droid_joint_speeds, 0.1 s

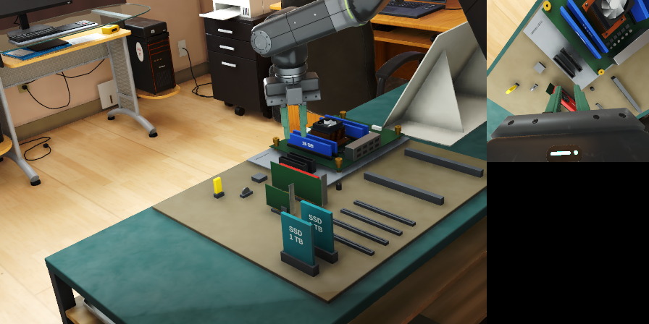R joints -13 46 65 0 69 52, 655 65 128, 0 -1 -100, -63 -78 1, 24. Torso joints 475. Base. Camera -230 970 670, 69 -58 -43, -68 -73 -10

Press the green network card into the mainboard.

[-0.33, -0.12, 0.21, -0.01, -0.07, 1.61, 0.42, 0.000, 0.000, 0.000, 0.00]
